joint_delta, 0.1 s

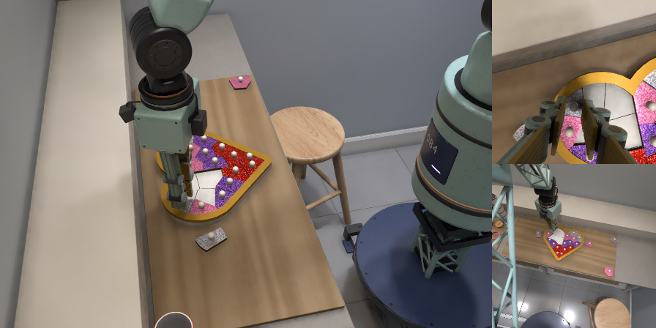R joints -6 41 109 0 30 28, 759 79 64, 0 0 -100, -39 -92 0, 24. Torso joints 78. Base. Camera 772 752 783, -15 -70 -70, -98 22 -1

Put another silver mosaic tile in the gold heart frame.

R495488500500513505500 B500500500
